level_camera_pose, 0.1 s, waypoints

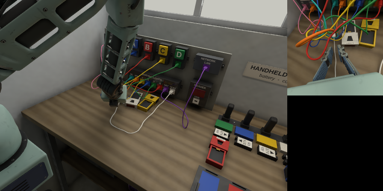R -90 460 688, 0 72 70, 100 0 0, 20. Base. Camera 1307, 4 52 86, 100 -8 0
R478615422500572570600500500020 B500500500

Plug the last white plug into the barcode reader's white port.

R476618426507570571600499491020
